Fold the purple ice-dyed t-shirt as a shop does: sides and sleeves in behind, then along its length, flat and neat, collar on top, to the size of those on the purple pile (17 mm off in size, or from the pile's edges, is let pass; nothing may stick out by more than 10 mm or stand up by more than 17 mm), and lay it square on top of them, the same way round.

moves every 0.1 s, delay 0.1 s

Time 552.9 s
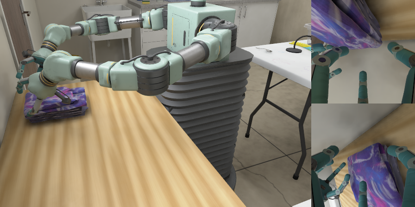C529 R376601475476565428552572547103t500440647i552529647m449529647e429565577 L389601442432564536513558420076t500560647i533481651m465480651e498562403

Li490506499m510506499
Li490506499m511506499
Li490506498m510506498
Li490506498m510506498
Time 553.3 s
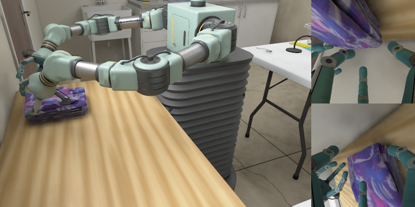C529 R376601475476565428552572547103t500440647i552529647m449529647e429565577 L389601442432564536513558420058t500560647i522487650m478487650e498562403

Rt500513500m509495500 Li490506497m511506497
Rt500520501m514492501
Rt500511504m506497503
Rt500508504m506497503
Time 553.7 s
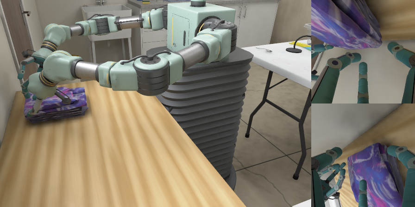C529 R376601475476565428552572547091t500451647i552529647m455526647e429565577 L389601442432564536513558420040t500560647i511494647m490494647e498562403

Rt500510503m506497503
Rt500515500m509495502
Rt500517499m510494501
Rt500517498m511494500
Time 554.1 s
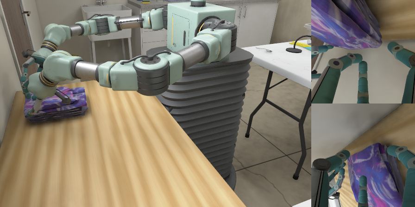C529 R376601475476565428552572547076t500464651i552529647m462522651e429565577 L389601442432564536513558420037t500560647i509495647m492495647e498562403

Rt500516497m511494499
Rt500515497m511494499
Rm511494499
Rm510494498
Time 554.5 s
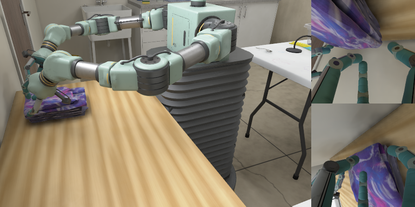C529 R376601475476565428552572547054t500485648i552529647m475515650e429565577 L389601442432564536513558420037t500560647i509495647m492495647e498562403

Rt500502499m511494497
Rm511494497
L501499501
R503500499499500500500 L501500502501500500500
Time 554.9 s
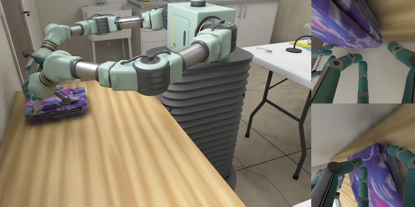C529 R376601475476565428552572547040t500490647i552529647m487508648e429565577 L389601442432564536513558420037t500560647i509495647m492495647e498562403

R504502498 L500502504
R505503497 L500503506
R504503497 L500504507
R505503496 L501503506
